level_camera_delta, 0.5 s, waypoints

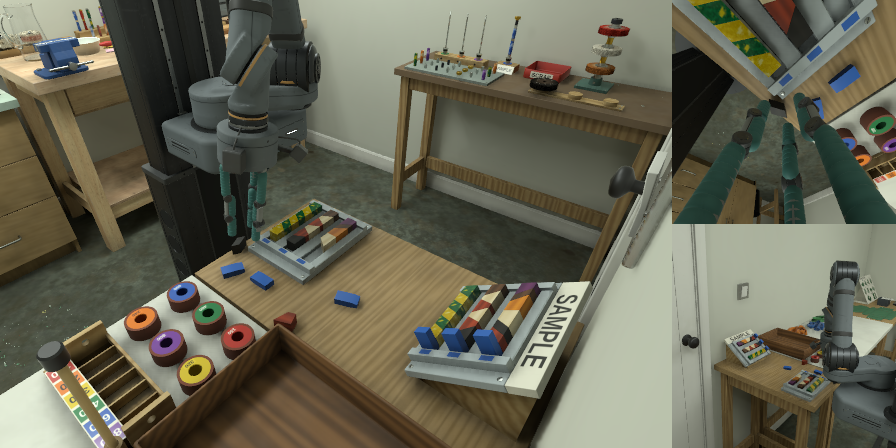R -175 473 632, -14 99 -8, 76 5 -65, 38. Base. Camera 531, -1 59 80, 100 1 0

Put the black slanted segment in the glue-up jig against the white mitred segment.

R469509502496511504500 B500500500
